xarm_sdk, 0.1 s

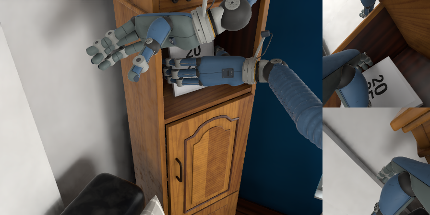R 861 -267 320, 85 38 -36, 39 -92 -7, 154, tips 26 -17 196, 37 167 199, 7 168 200, -22 168 194. L 543 -569 135, 22 -96 -18, -98 -22 -2, 154, tips 27 39 183, 38 -192 182, 7 -189 185, -22 -189 180. Camera 932 431 677, -21 -78 -59, -96 28 -4
right.set_servo_cartesian([861.3, -266.8, 320.1, -169.6, -68.3, 13.1])
right.set_gripper_position(850)
right.move_thumb(26.3, -17.3, 196.4)
right.move_index(37.1, 167.0, 198.5)
right.move_middle(7.0, 167.8, 199.6)
right.move_ring(-22.1, 168.4, 193.7)
left.set_servo_cartesian([543.4, -569.3, 135.1, -174.4, -79.8, -82.9])
left.set_gripper_position(850)
left.move_thumb(27.4, 39.4, 183.1)
left.move_index(37.6, -191.9, 182.2)
left.move_middle(7.0, -189.3, 184.6)
left.move_ring(-21.7, -188.7, 179.8)

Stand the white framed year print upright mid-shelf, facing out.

right.set_servo_cartesian([861.3, -266.9, 320.0, -169.7, -68.3, 13.3])
left.set_servo_cartesian([542.7, -565.8, 135.7, -173.9, -79.8, -83.6])
left.move_thumb(26.0, 40.2, 182.1)
left.move_index(36.9, -189.5, 183.1)
left.move_middle(7.1, -188.8, 184.9)
left.move_ring(-21.6, -190.8, 178.6)
